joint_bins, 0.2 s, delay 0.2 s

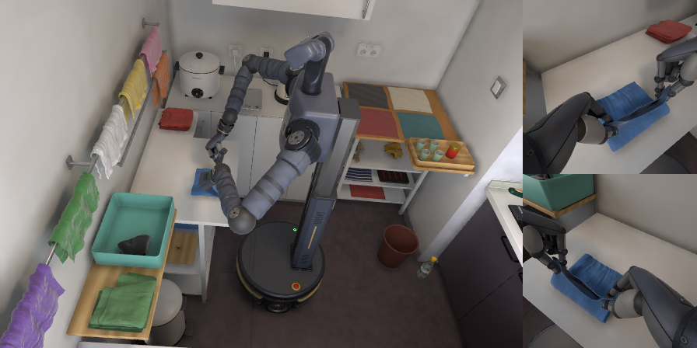R joints 67 47 -106 117 37 -41 90, 402 -69 81, -29 38 -88, 95 21 -23, 0, tips 15 40 125, 16 52 126, 6 45 63, -10 43 56, -22 42 51. L joints 54 48 -91 118 37 -48 83, 403 69 80, -28 -38 -88, -96 17 23, 0, tips 15 -39 125, 17 -52 126, 6 -45 63, -10 -43 56, -22 -41 51. Torso joints 849. Base. Camera 257 1202 1370, -4 -69 -73, -99 -4 9

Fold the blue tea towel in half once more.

133 120 123 112 160 134 108 0 128 128 128 128 128 128 128 128 128 128 128 128 128 128 128 132 122 126 112 154 130 111 1 128 128 128 128 128 128 128 128 128 128 128 128 128 128 128 128 128 128 128
